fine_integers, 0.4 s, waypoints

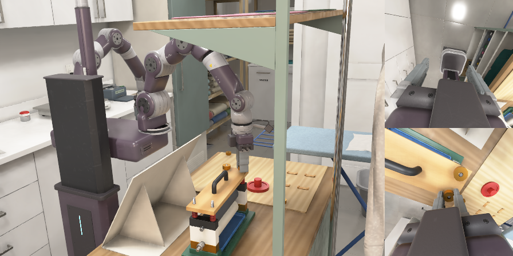R 4 -573 194, 0 0 -100, 79 61 0, 25. L 444 134 178, 0 0 -100, 0 -100 0, 94. Base. Camera -1117 -1024 693, 83 47 -28, 48 -88 -5
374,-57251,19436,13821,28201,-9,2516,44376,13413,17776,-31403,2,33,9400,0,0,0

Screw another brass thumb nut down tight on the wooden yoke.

282,-57254,19334,21571,22828,-34,81,44369,13410,17780,-31414,2,19,9400,5,10,1
